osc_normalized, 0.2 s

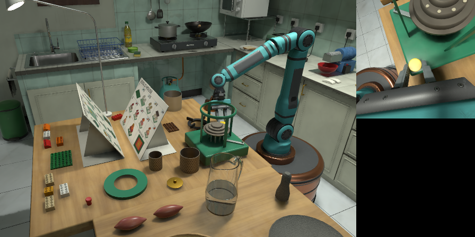R 578 -68 85, 24 47 -85, 90 -44 1, 31. Base. Camera 1623 792 811, -57 -67 -47, -76 65 1

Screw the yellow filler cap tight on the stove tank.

[-0.003, 0.009, -0.001, -0.002, 0.003, -0.445, 0.49, 0.000, 0.000, 0.000]
